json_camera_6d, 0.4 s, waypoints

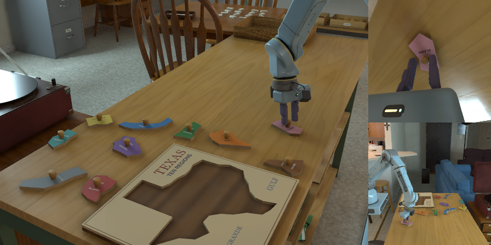R 283 -8 1073, 11 95 29, -86 24 -45, 27. Base. Camera 530, 0 -88 -47
{"arm": {"position": [0.283, -0.008, 1.073], "rotation": [0.495, 0.205, -0.844, -0.862, 0.236, -0.448], "gripper": 0.027}, "base": [0.000, 0.000, 0.000]}

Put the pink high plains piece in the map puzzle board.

{"arm": {"position": [0.283, -0.003, 1.076], "rotation": [0.494, 0.210, -0.844, -0.863, 0.238, -0.446], "gripper": 0.000}, "base": [0.000, 0.000, 0.000]}
